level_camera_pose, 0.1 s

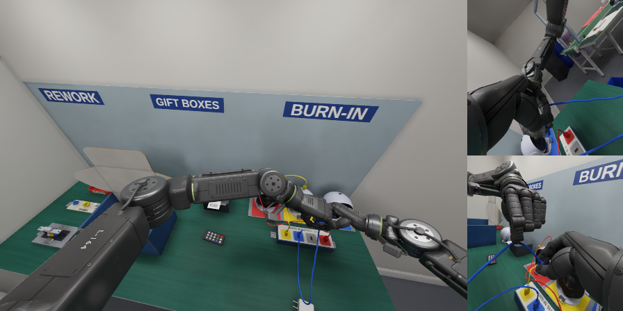R 263 463 250, -68 73 7, -34 -39 86, 6, tips 13 29 105, 20 47 106, 6 48 106, -8 34 56, -18 33 50. L 239 427 211, 40 91 -10, -84 41 35, 0, tips 15 -33 91, 17 -44 92, 5 -38 55, -8 -35 48, -18 -35 44. Base. Camera 1461, 0 63 78, 100 0 0
R566616312432573507466461586006t500500500i500500500m500500500r500500500l500500500 L560607303540591490416541535000t500500500i500500500m500500500r500500500l500500500 B500500500

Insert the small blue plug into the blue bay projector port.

R566616312432573507466461586000t499502500i500495500m500494500 Lt500495497i500505497l500501501
